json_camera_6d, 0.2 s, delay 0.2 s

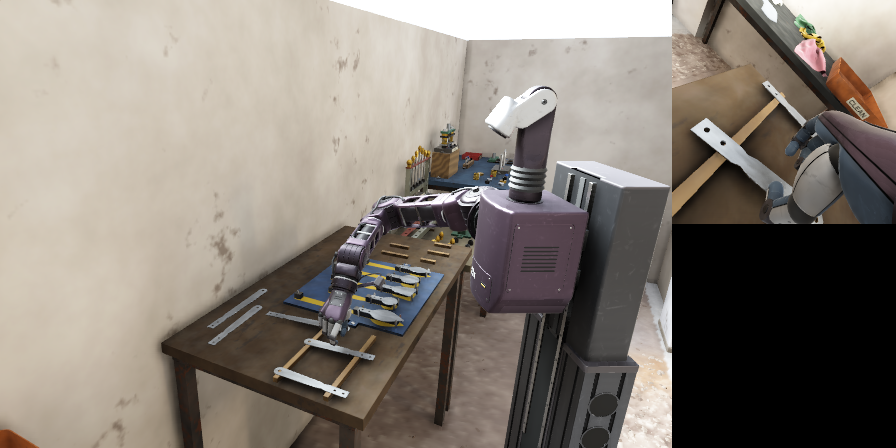R 6 277 1067, -4 96 28, -38 24 -89, 19, tips 14 17 91, 14 61 92, 5 37 62, -8 33 56, -18 33 50. Base. Camera 1462, 1 -95 -32
{"arm": {"position": [0.006, 0.277, 1.067], "rotation": [0.922, 0.146, -0.359, -0.385, 0.239, -0.892], "gripper": 0.019, "thumb": [0.014, 0.017, 0.091], "index": [0.014, 0.061, 0.092], "middle": [0.005, 0.037, 0.062], "ring": [-0.008, 0.033, 0.056], "little": [-0.018, 0.033, 0.050]}, "base": [0.000, 0.000, 0.000]}

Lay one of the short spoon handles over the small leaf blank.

{"arm": {"position": [0.005, 0.296, 1.074], "rotation": [0.922, 0.137, -0.362, -0.385, 0.246, -0.889], "gripper": 0.019, "thumb": [0.014, 0.018, 0.091], "index": [0.014, 0.061, 0.092], "middle": [0.005, 0.037, 0.062], "ring": [-0.008, 0.034, 0.056], "little": [-0.017, 0.033, 0.050]}, "base": [0.000, 0.000, 0.000]}
